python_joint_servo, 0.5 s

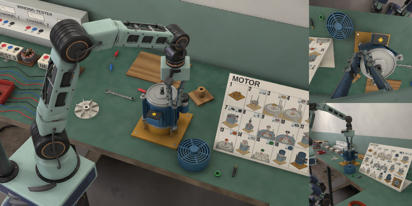R joints 38 15 8 102 -2 64 122, 417 -234 206, 0 0 -100, -48 88 0, 16. Torso joints 295. Camera -557 -752 1358, 58 36 -73, 51 -86 -2
arm.servo_j([0.663, 0.256, 0.142, 1.776, -0.040, 1.112, 2.129])
arm.gripper.move(0.016)
torso.move(0.295)

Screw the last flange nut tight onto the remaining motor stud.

arm.servo_j([0.692, 0.257, 0.174, 1.776, -0.049, 1.112, 1.833])
